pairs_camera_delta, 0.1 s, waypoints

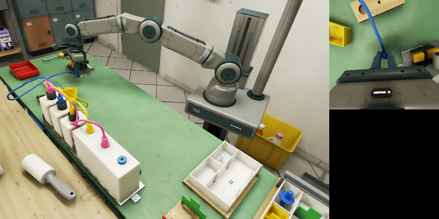R -446 -183 1141, -18 81 56, -53 -56 63, 17. Camera 1502, 9 -78 -62

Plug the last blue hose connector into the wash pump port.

position x=-19 y=-3 z=-5 rotation rx=-2.8 ry=-4.8 rz=+3.1 grip=-17
